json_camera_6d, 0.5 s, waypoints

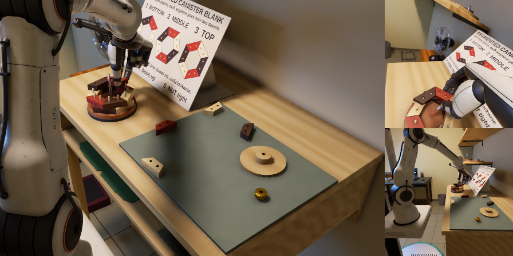R -219 -154 1220, -18 78 60, 16 -58 80, 24, tips 22 42 176, 34 88 178, 9 88 177, -15 61 80, -31 60 72. Base. Camera 661, 2 -82 -57
{"arm": {"position": [-0.219, -0.154, 1.220], "rotation": [-0.970, -0.242, 0.020, 0.160, -0.575, 0.802], "gripper": 0.024, "thumb": [0.022, 0.042, 0.176], "index": [0.034, 0.088, 0.178], "middle": [0.009, 0.088, 0.177], "ring": [-0.015, 0.061, 0.080], "little": [-0.031, 0.060, 0.072]}, "base": [0.000, 0.000, 0.000]}

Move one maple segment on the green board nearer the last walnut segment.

{"arm": {"position": [-0.192, -0.206, 1.177], "rotation": [-0.936, -0.324, 0.137, 0.305, -0.555, 0.774], "gripper": 0.033, "thumb": [0.022, 0.039, 0.176], "index": [0.034, 0.094, 0.178], "middle": [0.009, 0.094, 0.177], "ring": [-0.015, 0.060, 0.085], "little": [-0.030, 0.057, 0.079]}, "base": [0.000, 0.000, 0.000]}
